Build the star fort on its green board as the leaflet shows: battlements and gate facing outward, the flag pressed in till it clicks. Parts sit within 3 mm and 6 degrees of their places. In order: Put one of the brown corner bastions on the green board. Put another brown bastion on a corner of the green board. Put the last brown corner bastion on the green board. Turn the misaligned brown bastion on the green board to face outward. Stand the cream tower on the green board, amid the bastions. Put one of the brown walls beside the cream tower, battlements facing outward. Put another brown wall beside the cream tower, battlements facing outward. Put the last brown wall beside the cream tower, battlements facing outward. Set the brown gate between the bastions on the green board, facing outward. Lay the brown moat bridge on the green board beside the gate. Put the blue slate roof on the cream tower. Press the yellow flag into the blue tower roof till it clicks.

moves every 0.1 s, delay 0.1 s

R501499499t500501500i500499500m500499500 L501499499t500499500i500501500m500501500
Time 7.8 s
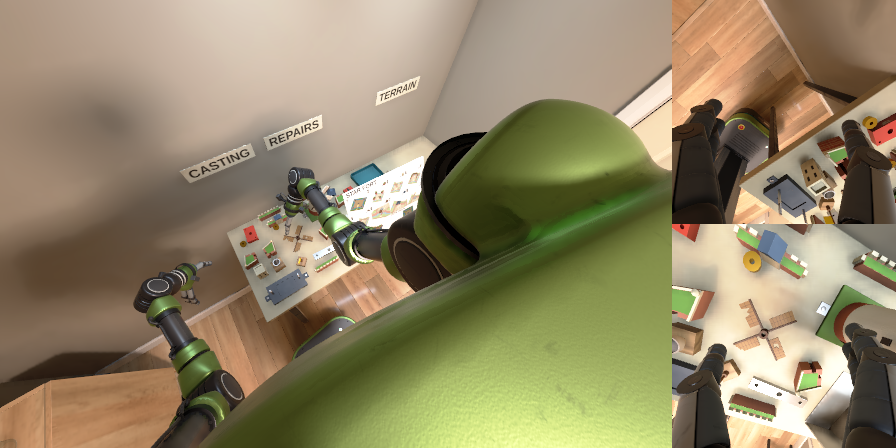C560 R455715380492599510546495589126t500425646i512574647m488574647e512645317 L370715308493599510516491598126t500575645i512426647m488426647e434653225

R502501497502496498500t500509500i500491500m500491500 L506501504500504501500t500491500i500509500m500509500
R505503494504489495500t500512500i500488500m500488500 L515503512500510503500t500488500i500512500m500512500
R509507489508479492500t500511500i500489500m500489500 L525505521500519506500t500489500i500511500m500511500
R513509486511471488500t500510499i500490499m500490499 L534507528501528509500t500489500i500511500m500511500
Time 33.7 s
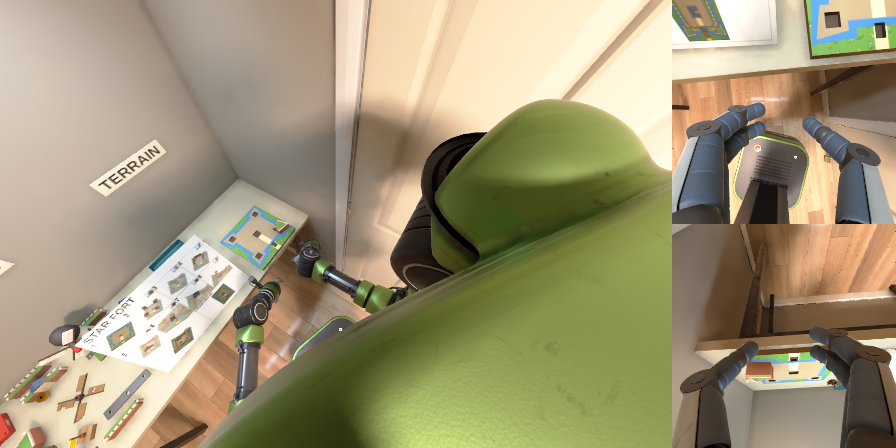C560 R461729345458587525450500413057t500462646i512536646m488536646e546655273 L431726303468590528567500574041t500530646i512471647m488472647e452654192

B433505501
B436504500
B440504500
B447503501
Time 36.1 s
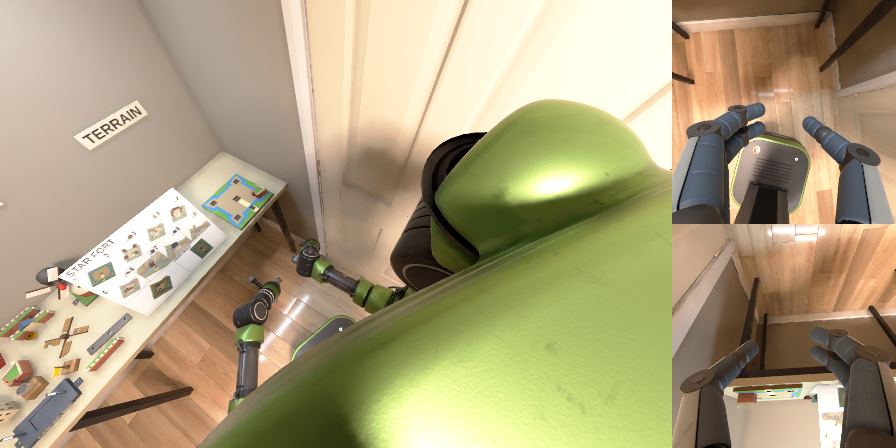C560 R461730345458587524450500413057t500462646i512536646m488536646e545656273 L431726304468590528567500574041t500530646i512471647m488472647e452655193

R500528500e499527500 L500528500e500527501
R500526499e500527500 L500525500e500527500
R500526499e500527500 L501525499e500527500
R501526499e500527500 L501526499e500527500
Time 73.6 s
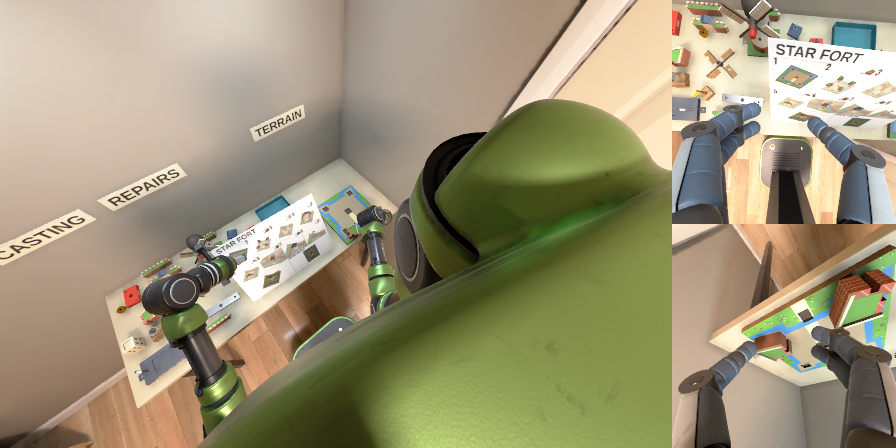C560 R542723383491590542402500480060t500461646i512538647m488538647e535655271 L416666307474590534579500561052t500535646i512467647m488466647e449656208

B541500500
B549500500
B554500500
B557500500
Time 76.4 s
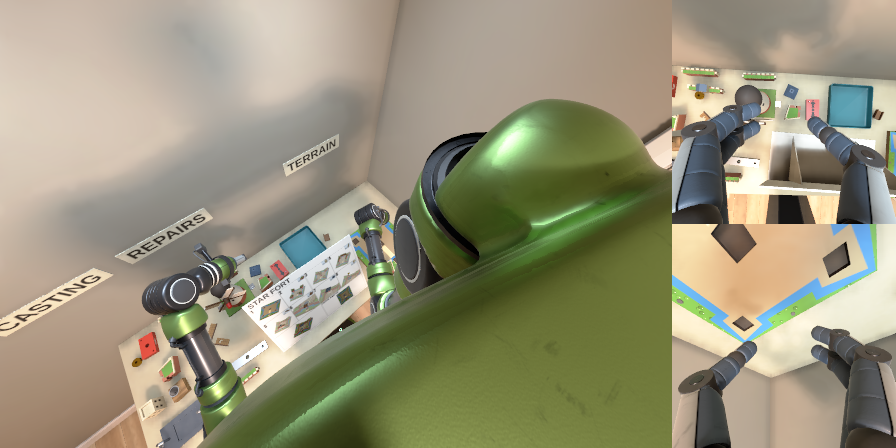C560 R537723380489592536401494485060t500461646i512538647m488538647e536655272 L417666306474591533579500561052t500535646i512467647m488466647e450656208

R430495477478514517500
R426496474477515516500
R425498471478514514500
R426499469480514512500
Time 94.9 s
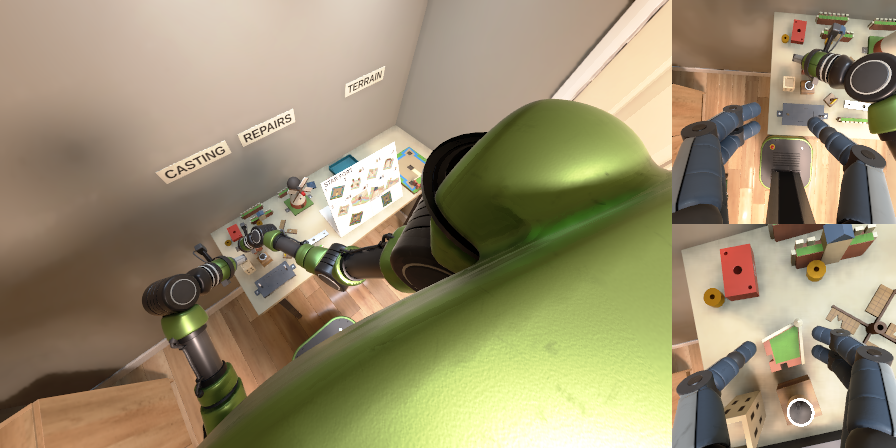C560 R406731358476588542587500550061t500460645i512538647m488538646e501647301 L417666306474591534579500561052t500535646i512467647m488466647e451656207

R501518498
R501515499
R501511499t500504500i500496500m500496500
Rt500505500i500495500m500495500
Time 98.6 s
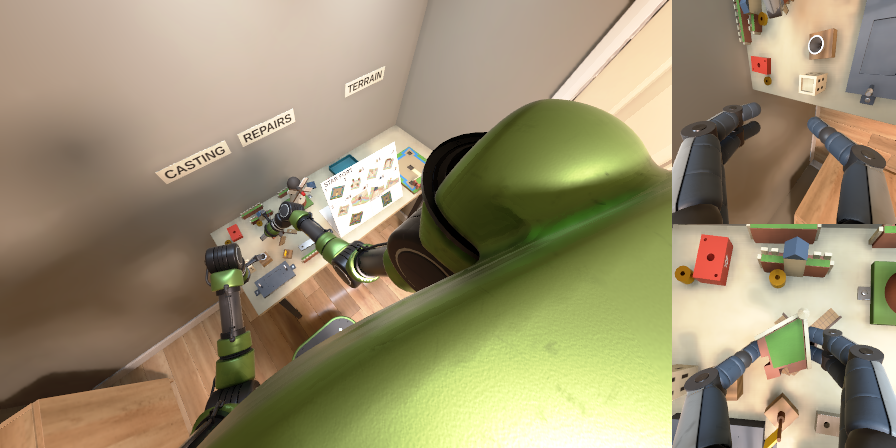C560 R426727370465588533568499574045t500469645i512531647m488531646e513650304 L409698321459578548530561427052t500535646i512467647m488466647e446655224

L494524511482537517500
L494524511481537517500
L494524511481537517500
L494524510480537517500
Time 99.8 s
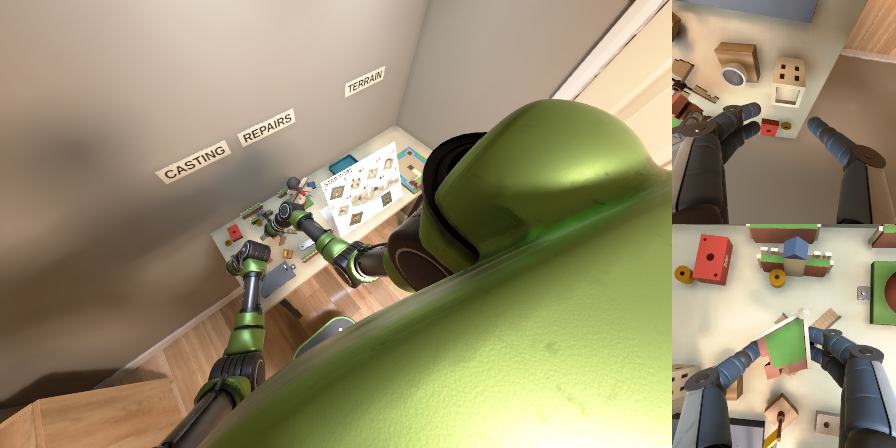C561 R426727370465588533568499574045t500469645i512531647m488531646e513650303 L404721330470587538423501436052t500535646i512467647m488466647e445652237

L500505499
hold
hold
hold
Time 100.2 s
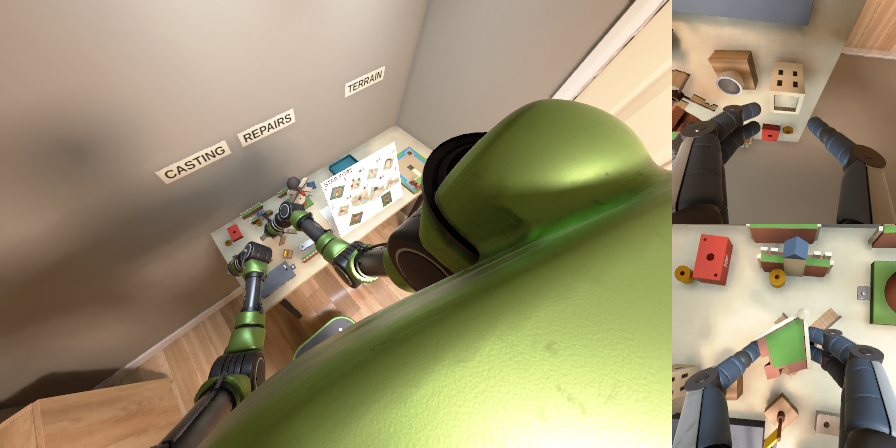C560 R426727370465588533568499574045t500469645i512531647m488531646e513650304 L404723330470588538422500437052t500535646i512467647m488466647e445652238

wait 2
L501500498
R500498498 L501499497
hold
R500499498
hold
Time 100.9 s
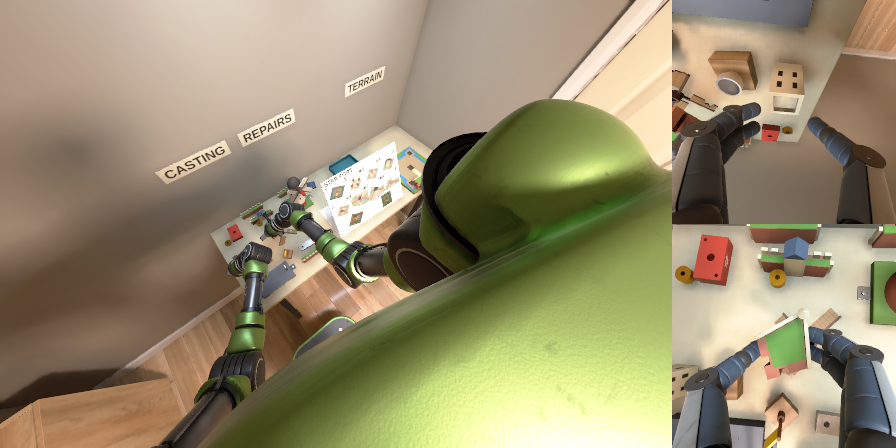C561 R426726370465588533568499574045t500469645i512531647m488531646e513650303 L404723330470588538422500437052t500535646i512467647m488466647e446652237

hold
hold
L500505499
L499511500
L499516500
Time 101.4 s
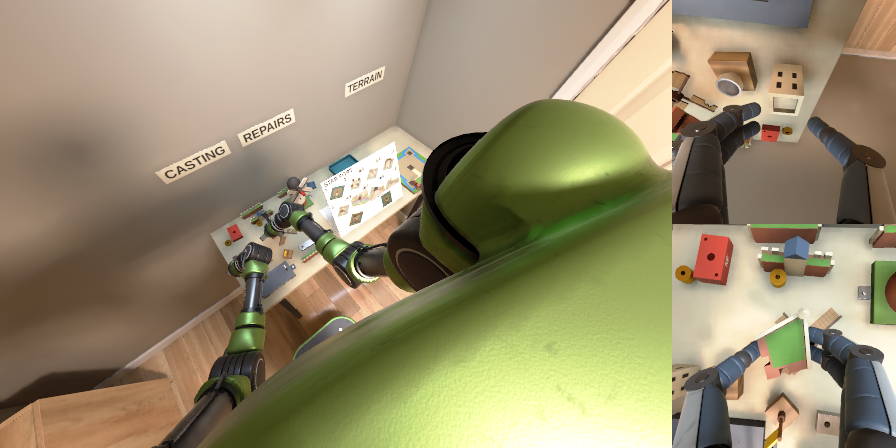C560 R426727370465588533568499574045t500469645i512531647m488531646e513650303 L404724330470588538422500437052t500535646i512467647m488466647e445652237

L499518500
L499519500
L500518500
L500515499
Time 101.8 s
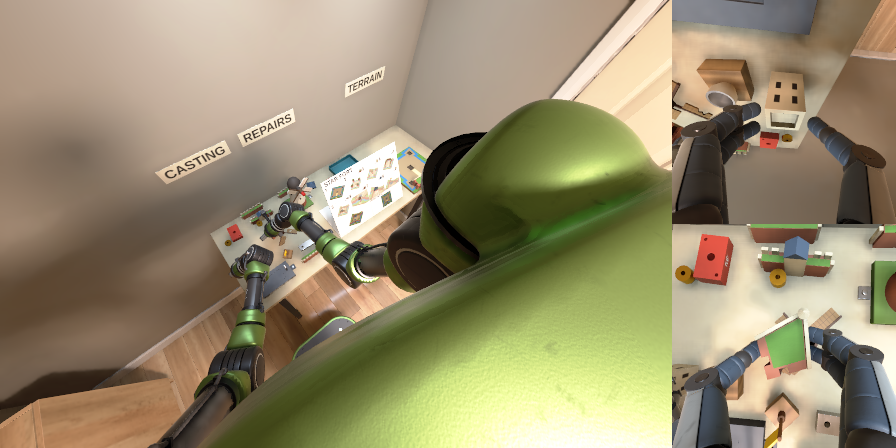C561 R426727370465588533568499574045t500469645i512531647m488531646e513650303 L403731330470588538422500437052t500535646i512467647m488466647e445651240

L500510499t500496500i500504500m500504500
L500505499t500495500i500505500m500505500
Lt500495500i500505500m500505500
Lt500495500i500505500m500505500
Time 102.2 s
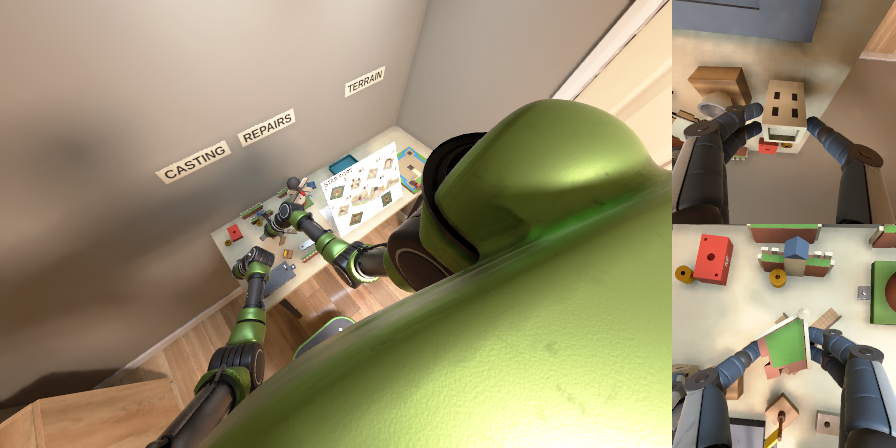C561 R426727370465588533568499574045t500469645i512531647m488531646e513650303 L403734330470588538422500437044t500531646i512471647m488470647e445650242

Lt500495500i500505500m500505500
Lt500498500i500502500m500502500
Lt500493498i500505499m500505499
Lt500488496i500509497m500509497
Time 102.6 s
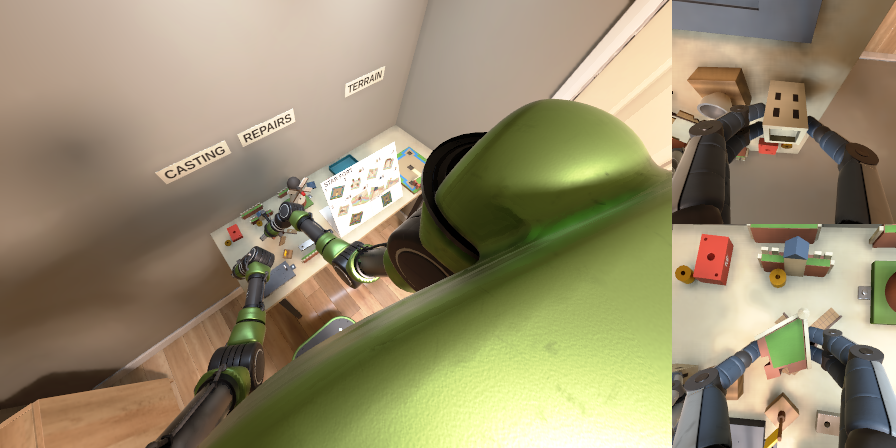C560 R426727370465588533568499574045t500469645i512531647m488531646e513650303 L403734330470588538422500437038t500528646i512473647m488473647e445650242

Lt500485495i500512497m500511497
Lt500487496m500511497
Lt500486496i500512497m500512497
hold
hold
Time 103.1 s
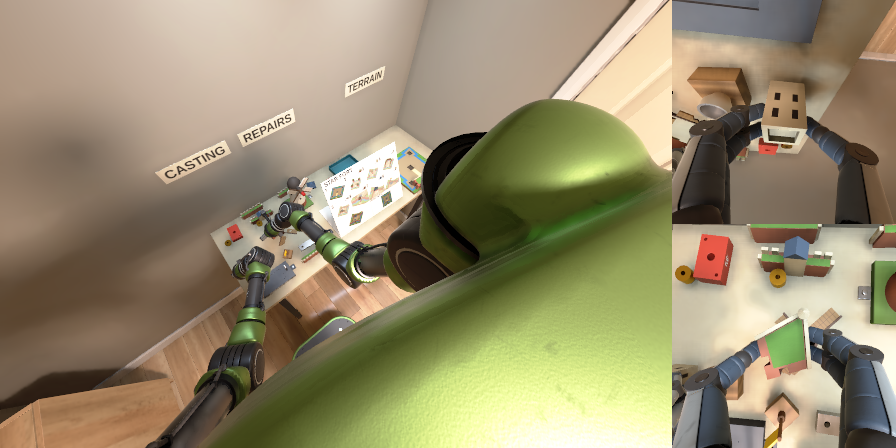C561 R426727370465588533568499574045t500469645i512531647m488531646e513650303 L403734330470588538422500437035t500526645i512474646m488474646e445650242

R500485499 L503490497500501501500
R500469499 L506480494500503501500
R500448499 L512469489500509500500
R501433499 L519462483500516500500
R501423499 L525456477501523499500
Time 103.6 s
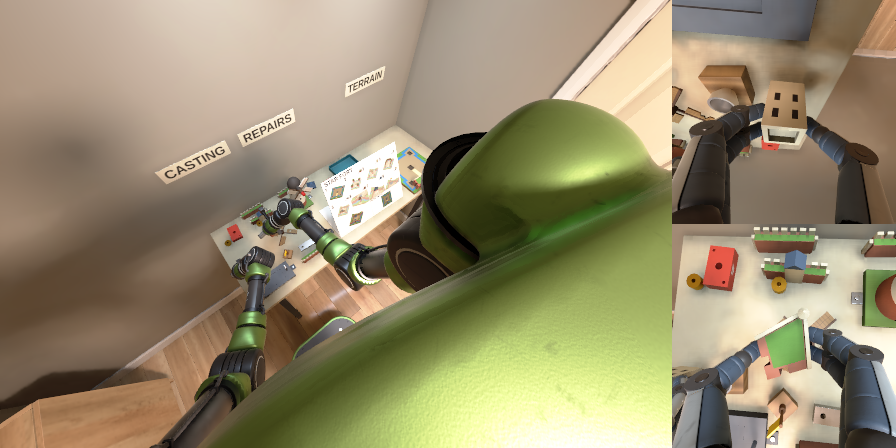C561 R426719370465588533568500574045t500469645i512531647m488531646e515651301 L405729329470587538420499440035t500526645i512474646m488474646e446652236

R501420499 L528453474501529499500
R501420500501500500500 L531450472501535499500
R500421500 L533447470500540500500
R500430500 L535443469500544500500
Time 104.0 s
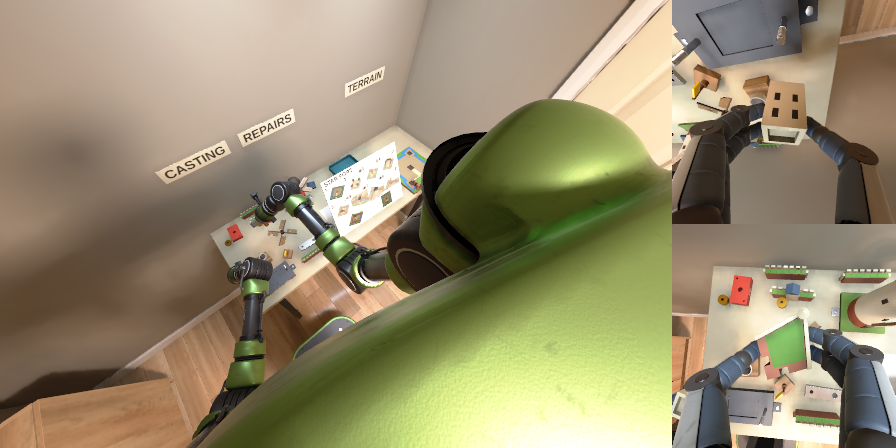C560 R426690370464587534568499574045t500469645i512531647m488531646e515651301 L415712321487588546404501472035t500526645i512474646m488474646e449656212

R501442500 L537440468500546500500
R501463500 L538438467501546500500
L538438467501544500500
L534445470501536500500
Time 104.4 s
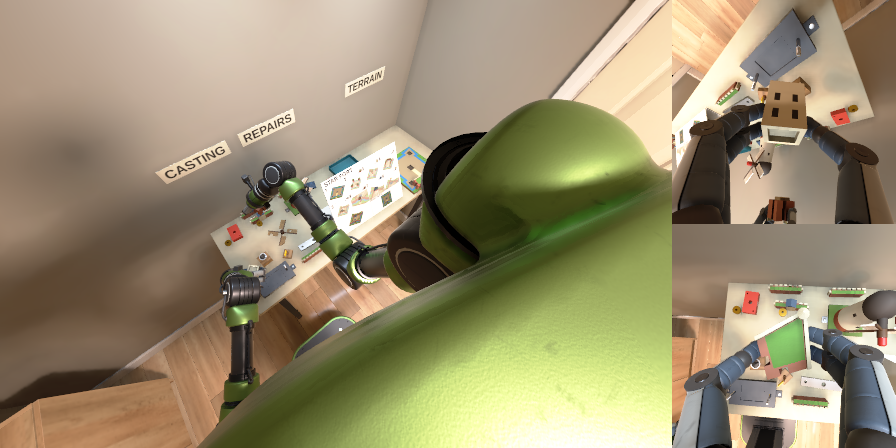C560 R426672371465587534568499574045t500469645i512531647m488531646e513650304 L428693311512588546403502523035t500526645i512474647m488474646e451654194

L529454476500527500500
R500499499 L519471484500517500500
Lt500487497
L504495497
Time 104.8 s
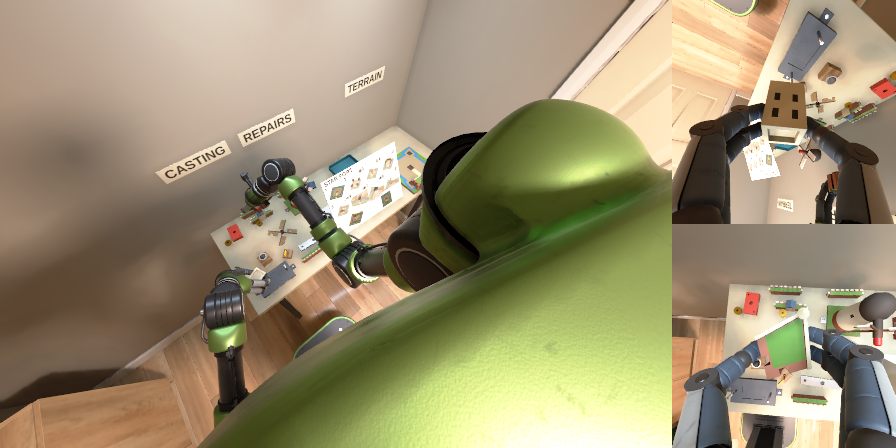C560 R426671371465587534568499574045t500469645i512531647m488531646e513650304 L437679303525588541414501551035t500526645i512474646m488474646e452653190

hold
hold
hold
Lt500488497i500511497m500510498
hold
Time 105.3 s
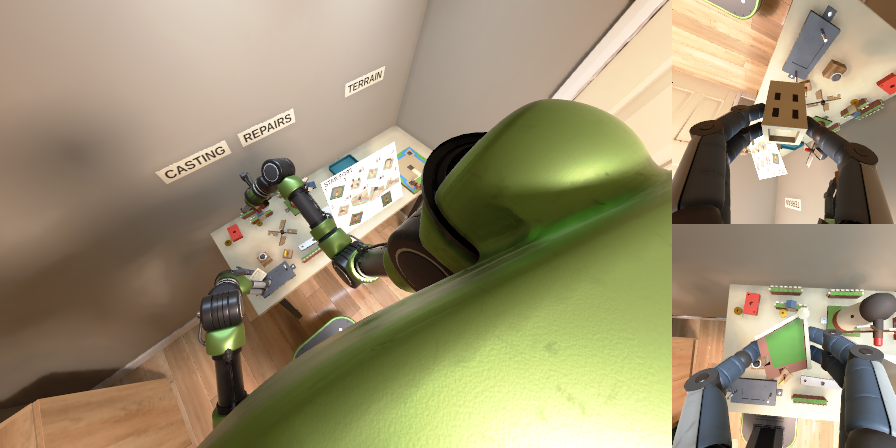C560 R426671371465587534568499574045t500469645i512531647m488531646e513650304 L438678303526588540415502552035t500526645i512474646m488474646e453653189

L501500500t500489497
hold
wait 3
Li500510497m500509497 B500498499
B502492498
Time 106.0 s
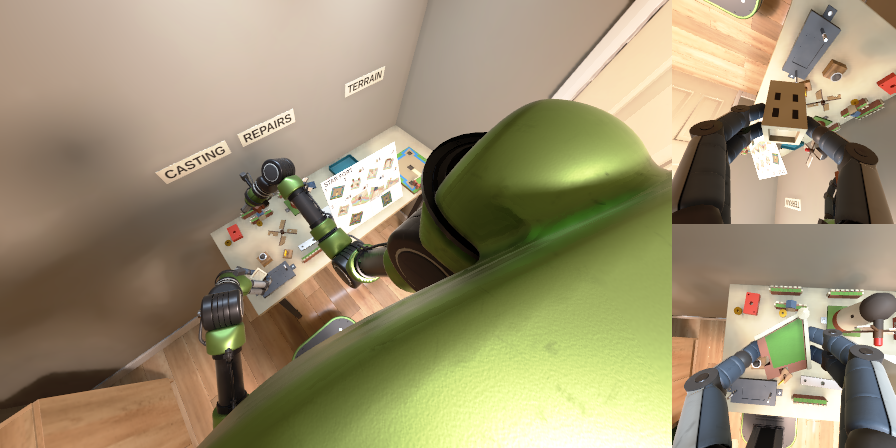C560 R426672371465587534568499574045t500469645i512531647m488531646e513650304 L438678303526588540414502552035t500526645i512474646m488474647e453653190

B504485496
B506479494
B507474492
Lt500488497i500511497m500510498 B508468491
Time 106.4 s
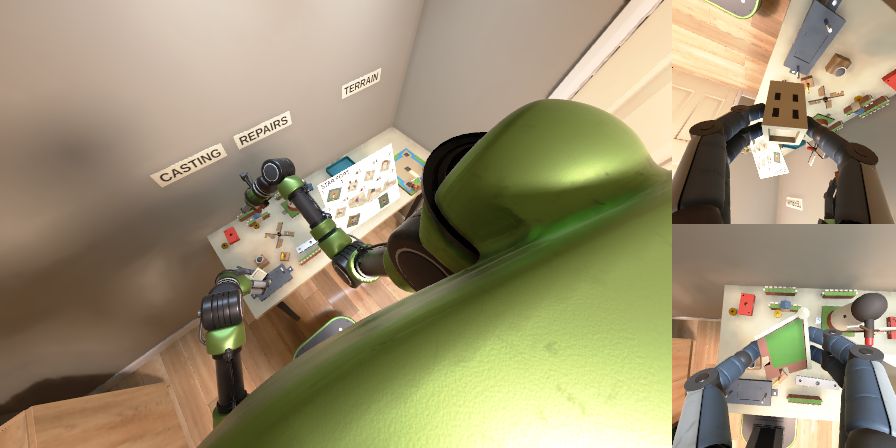C560 R427671371465587534568499574045t500469645i512531647m488531646e515650307 L438678304526588541414502552035t500526645i512474646m488474646e454654193

R502499500500500501500 B509462490
R502499499 B510457488
B511453486
B513449485
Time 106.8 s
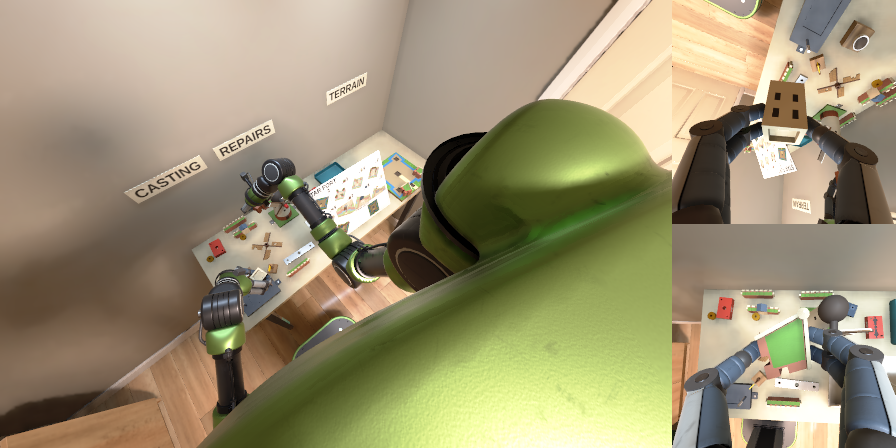C560 R426671371464587534568499574045t500469645i512531647m488531646e516650306 L438678303526588540415502552035t500526645i512474646m488474646e455653193

B514444484
B515440483
B515438482
B516435482
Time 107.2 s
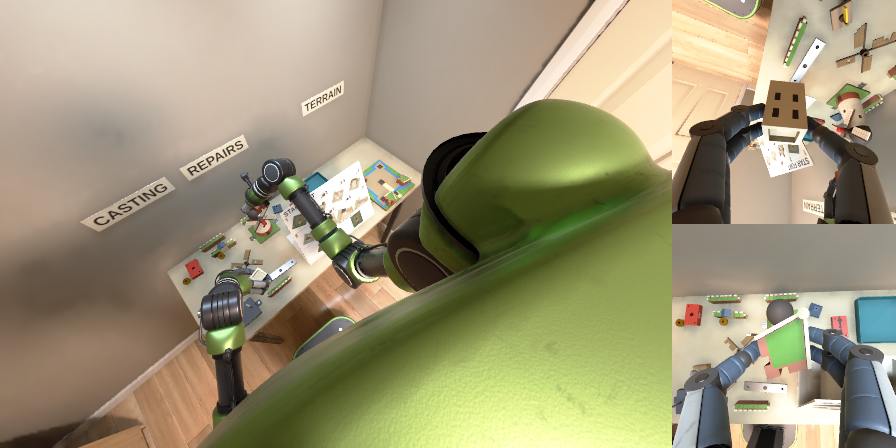C560 R426672371464587534568499574045t500469645i512531647m488531646e516650307 L438678303526588540414502552035t500526645i512474646m488474646e455653193

B516433481
B516431481
B516430480
B517429480
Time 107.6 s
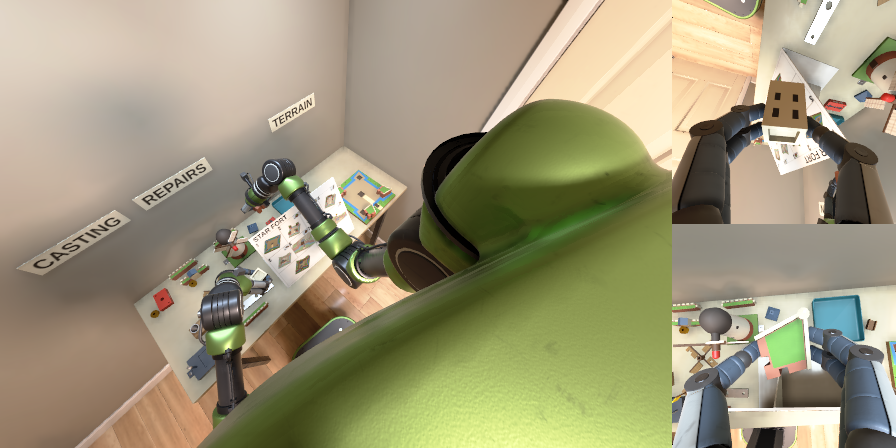C560 R426672371464587534568499574045t500469645i512531647m488531646e517650307 L438678303526588540414502552035t500526645i512474646m488474646e455653193

B517429479
B517429480
B517430480
L501499498 B517432481
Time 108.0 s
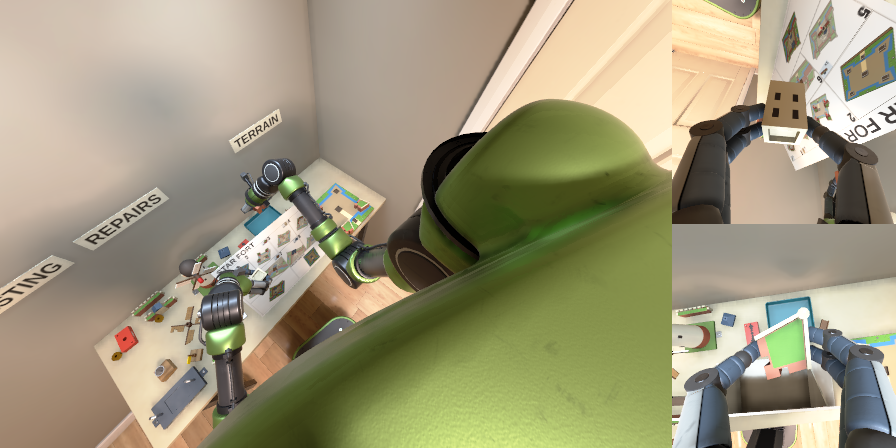C560 R426672371464587534568499574045t500469645i512531647m488531646e513650303 L438678303526588540414502552035t500526645i512474646m488474646e453653189

B516434481
B515436482
B515439483
B514443484
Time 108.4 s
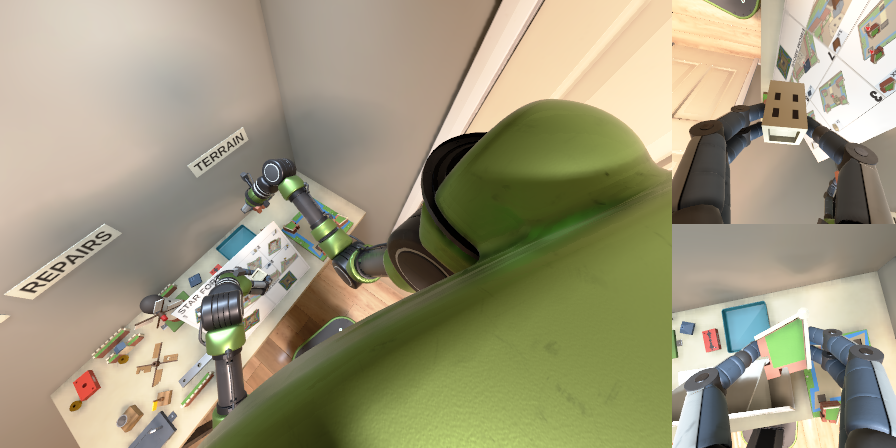C561 R426672370464587534568499574045t500469645i512531647m488531646e516650306 L438678303526588540414502552035t500526645i512474646m488474646e454653192

B513447484
B512451486
B511455487
B510460489
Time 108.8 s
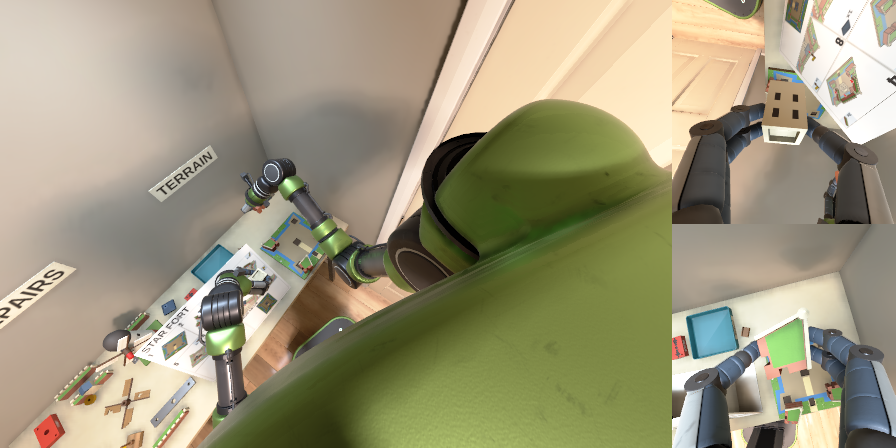C561 R426672370464587534568500574045t500469645i512531647m488531646e515650305 L438678303526588540414502552035t500526645i512474646m488474646e453653191

B509466490
B507472492
B505477493
B504482495
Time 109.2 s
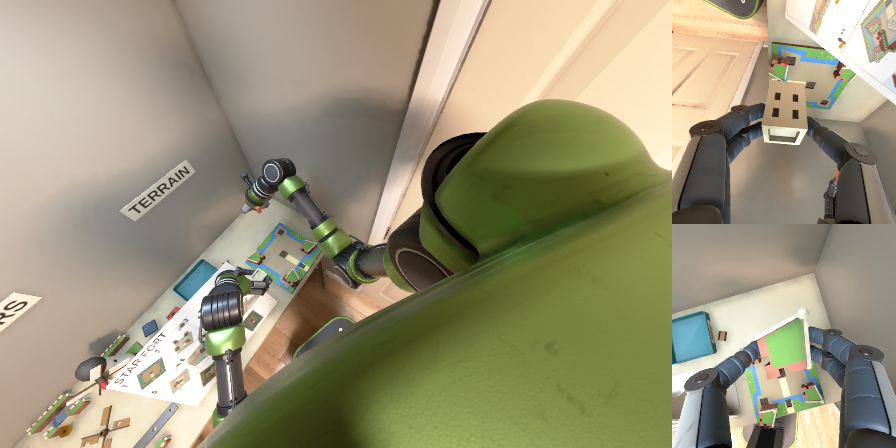C561 R426672370464587534568500574045t500469645i512531647m488531646e514650303 L437678302526588540414502552035t500526645i512474646m488474646e453653189

B503489497
B502495499
hold
hold
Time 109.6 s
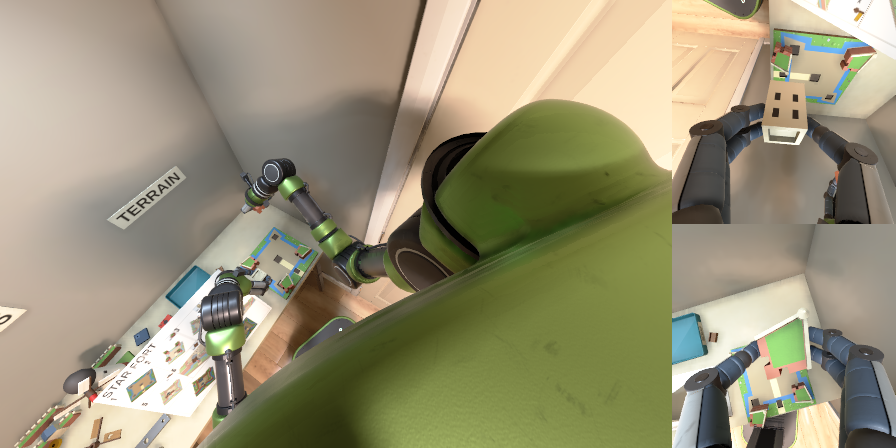C561 R426672370464587534568500574045t500469645i512531647m488531646e512650303 L437678303526588540414501552035t500526645i512474646m488474646e452653189

hold
hold
Rt500511498i500488497
hold
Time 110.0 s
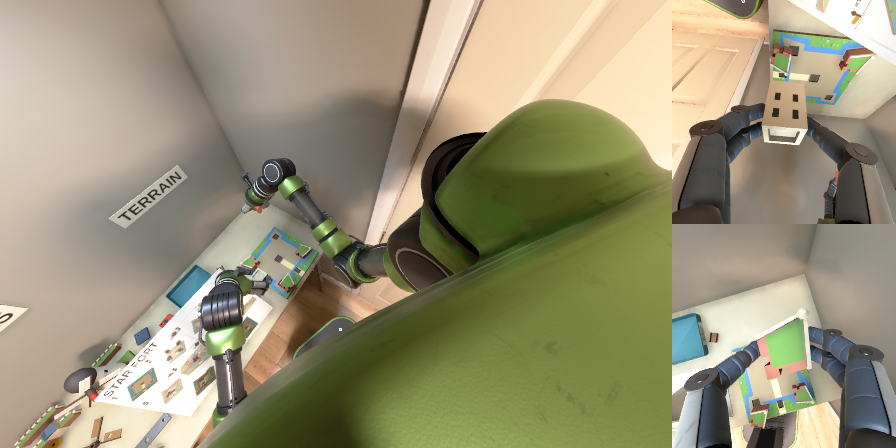C560 R426672371464587534568499574045t500469645i512531647m488531646e514650304 L438678303526588540414502552035t500526645i512474646m488474646e453653190

Lt500489497i500510497
hold
hold
R500511499i500490498m500491498
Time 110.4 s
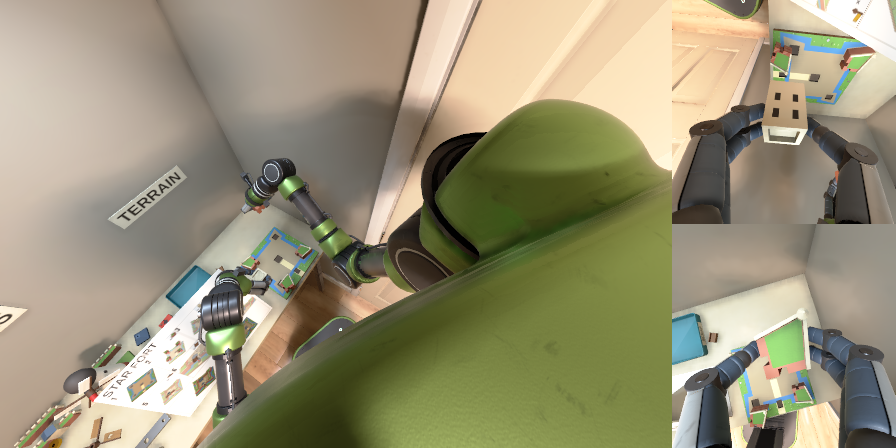C560 R426672371464587534568499574045t500468645i512530646m488530646e513650304 L438678303526588540414502552035t500526645i512474646m488474646e452653189

R501525499
R501544499
R501557499
R501565499
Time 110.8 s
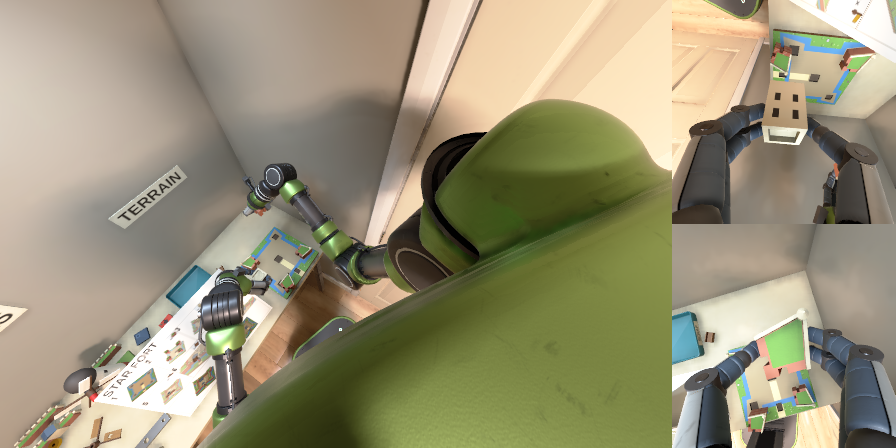C560 R426681371464587534568499574045t500468645i512530646m488530646e515651302 L438678303526588540414502552035t500526645i512474646m488474646e453653190

R501568498
R501569498
R501568498
R501568498500500499500
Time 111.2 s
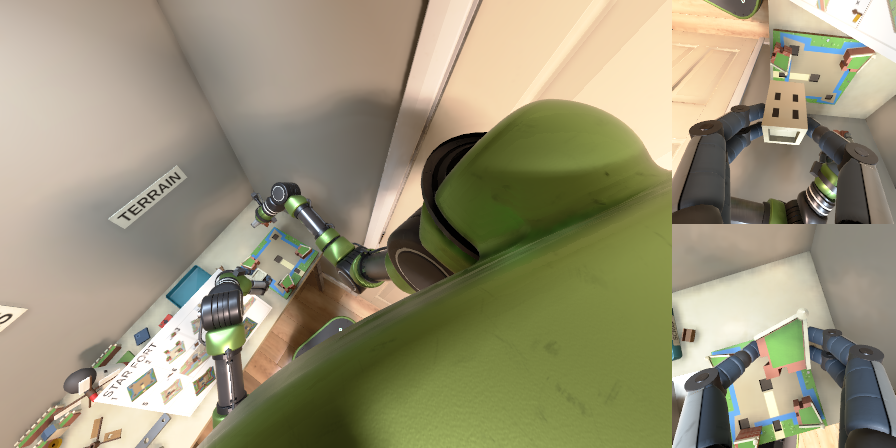C560 R426704371464587534568499574045t500468645i512530646m488530646e516651301 L438678303526588540414502552035t500526645i512474646m488474646e452653190

R501566499
R501558498
R501547499
R501534499
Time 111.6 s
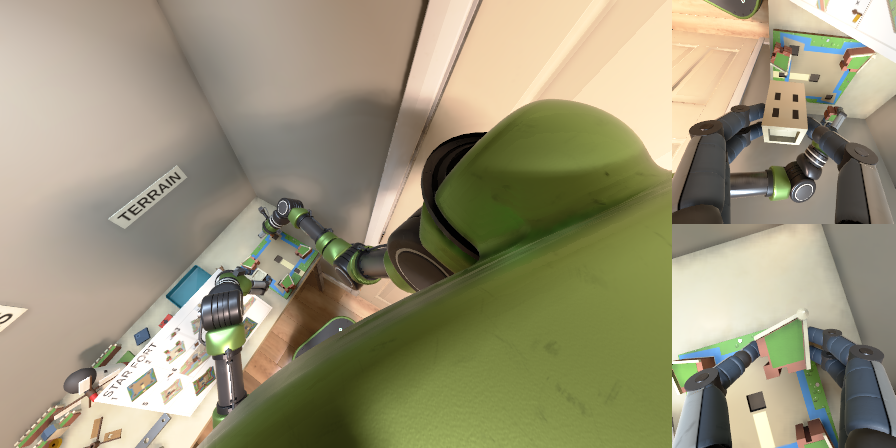C560 R426723371465587533568499574045t500468645i512530646m488530646e513650303 L438678303526588540414502552035t500526645i512474646m488474646e452653190

R501523499
R501514499
R501508499
hold
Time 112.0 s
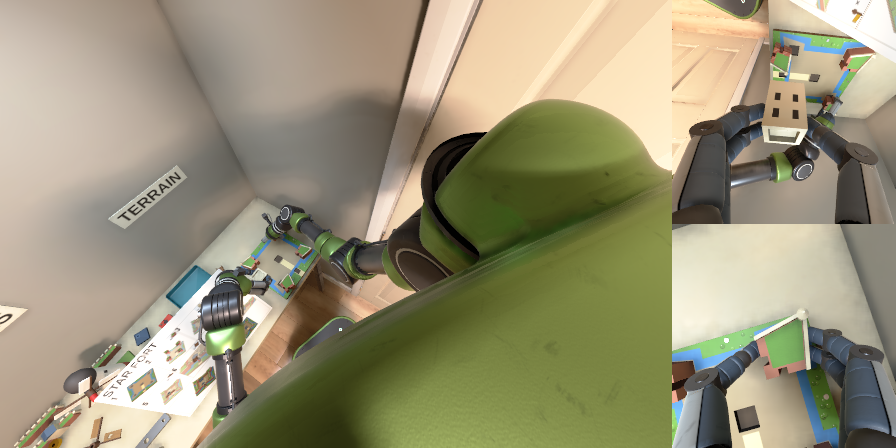C560 R426733370465587534568499574045t500468645i512530646m488530646e511649306 L438678303526588540414502552035t500526645i512474646m488474646e453653189

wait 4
R501499499
hold
hold
R501500500500500501500
R502502500499500501500
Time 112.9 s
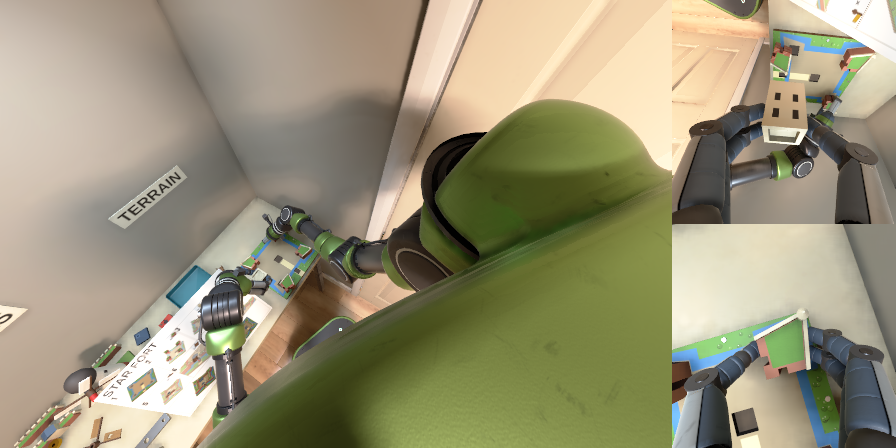C560 R426734371465587534568499574045t500468645i512530646m488530646e510648307 L438678303526588540414502552035t500526645i512474646m488474646e453653189

R502504500
R502505499
R501506499
R501506499
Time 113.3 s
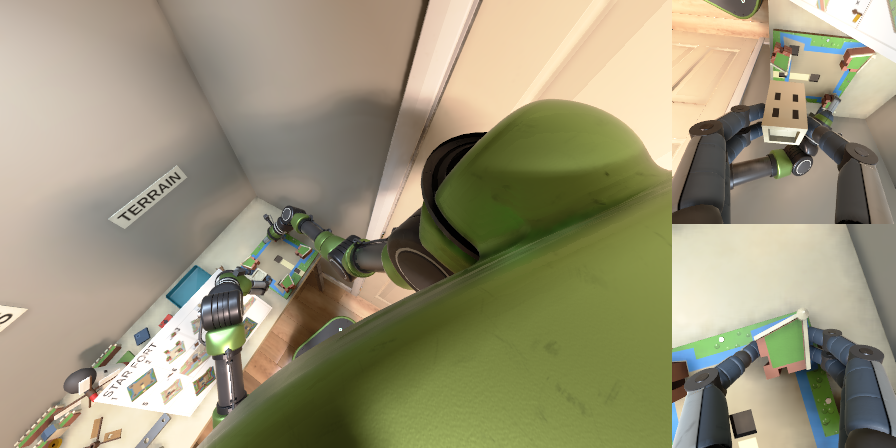C560 R427736371464587533568500574045t500468645i512530646m488530646e510648308 L438678303526588540414502552035t500526645i512474646m488474646e453653189

R501507499
R501505499
R501503499
hold
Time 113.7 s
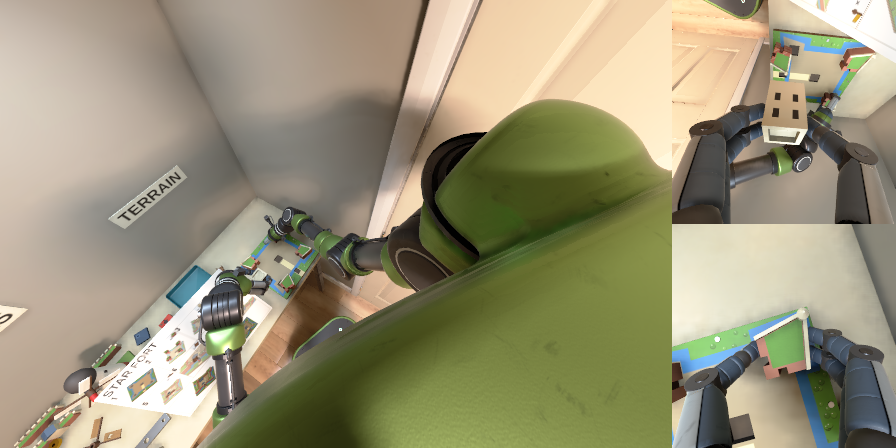C560 R427738371464587533568500574045t500468645i512530646m488530646e509647309 L438678303526588540414502552035t500526645i512474646m488474646e452653190

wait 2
Rt500509498i500492498m500493498
Rt500503500i500497500m500498500
Rt500499500i500501500m500501500
Rt500498500i500502500m500502500
Rt500497500i500503500m500503500
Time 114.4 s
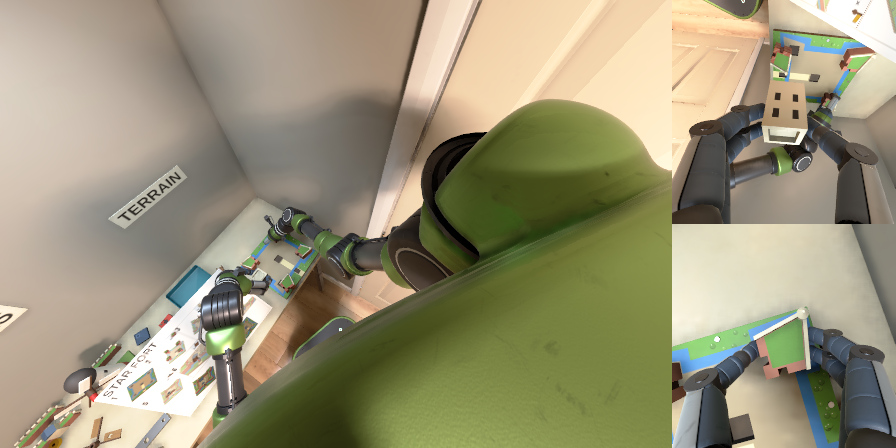C560 R427738371464587533568500574048t500466645i512532647m488532646e509647309 L438678303526588540414502552035t500526645i512474646m488474646e452653190

Rt500496500i500504500m500504500
Rt500495500i500505500m500505500
Rt500497500m500505500
Rm500503500
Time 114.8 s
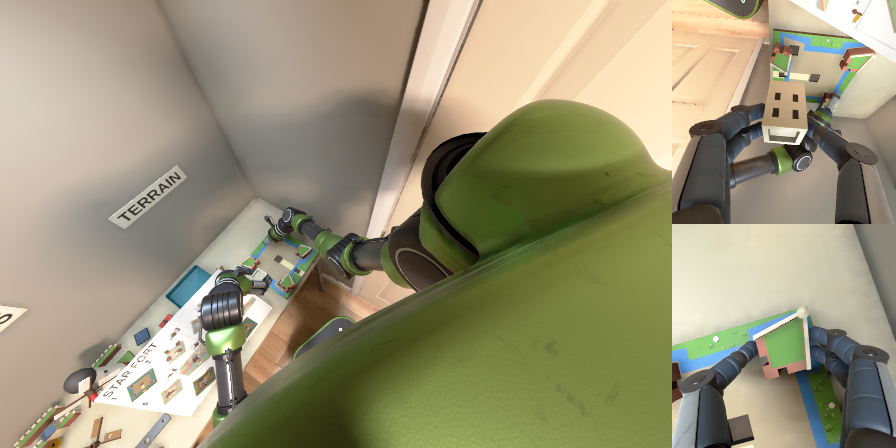C560 R427738371464587533568500574057t500462645i512536647m488536646e509647309 L438678303526588540414502552035t500526645i512474646m488474646e453653189

hold
R500498500 L499498499500499500500
R500492500 L489493500499493501500
R500485499 L478486502499484501500
R501476498 L465478504498473502500
